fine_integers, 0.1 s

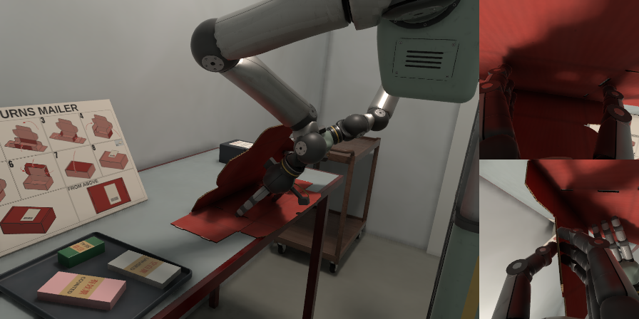R 402 -162 117, 70 58 -42, -71 52 -47, 0, tips 0 -10 145, 23 6 147, 0 6 146, -23 7 146. L 397 34 24, 61 -11 -78, 7 99 -8, 126, tips 0 76 145, 23 -75 147, 0 -74 147, -23 -74 147. Base. Camera -17 865 407, 48 -83 -28, -86 -51 6
40176,-16243,11703,-11570,16375,980,0,0,-956,14465,2303,591,14653,0,623,14624,-2303,671,14601,39746,3420,2416,507,24774,-1343,12610,0,7600,14497,2303,-7450,14659,0,-7407,14654,-2303,-7406,14654,0,0,0

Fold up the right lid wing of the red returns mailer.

42631,-16456,12984,-11550,17480,2383,0,0,58,14053,2303,-498,14121,0,8,14360,-2303,281,14508,39974,3683,1715,651,24791,-912,12610,0,7552,14502,2303,-6078,15066,0,-7409,14653,-2303,-7409,14653,5,8,2
